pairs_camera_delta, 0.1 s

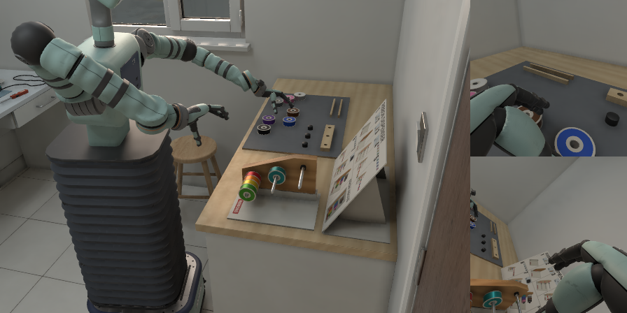R -64 -72 1186, 43 57 70, 65 -73 20, 81, tips 13 -10 103, 18 89 104, 3 90 105. L 210 -207 1919, 48 87 -10, -76 36 -54, 81, tips 13 10 104, 18 -87 105, 3 -88 106. Base. Camera 875, -5 -86 -51

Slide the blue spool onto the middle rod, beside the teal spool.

R: position x=+0 y=+0 z=+0 thumb thumb_x=+0 thumb_y=+0 thumb_z=+0 index index_x=+0 index_y=+0 index_z=+0 middle middle_x=+0 middle_y=+0 middle_z=+0 | L: position x=+2 y=+4 z=+0 rotation rx=+0.0 ry=-0.3 rz=-0.1 thumb thumb_x=+0 thumb_y=-4 thumb_z=+1 index index_x=+0 index_y=+1 index_z=+0 middle middle_x=+0 middle_y=+2 middle_z=+0 | base forward=+0 left=+0 turn_left=+0.0
